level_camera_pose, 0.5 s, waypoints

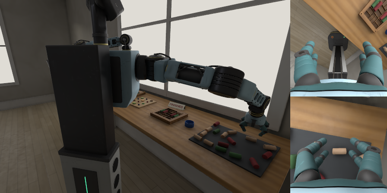R 579 410 729, 33 86 38, 76 0 -65, 55, tips 19 -36 131, 19 36 131, -19 36 131, -19 -36 131. L -117 161 997, 0 100 0, 98 0 -21, 112, tips 19 66 131, 19 -66 131, -19 -66 131, -19 66 131. Base. Camera 1283, 0 29 96, 100 0 0
R645602432533586538576500435055t500500500i500500500m500500500r500500500 L471540499500600500598500479112t500500500i500500500m500500500r500500500 B500500500

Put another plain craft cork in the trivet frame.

R645606432533586538576500435055m500499500r500501500
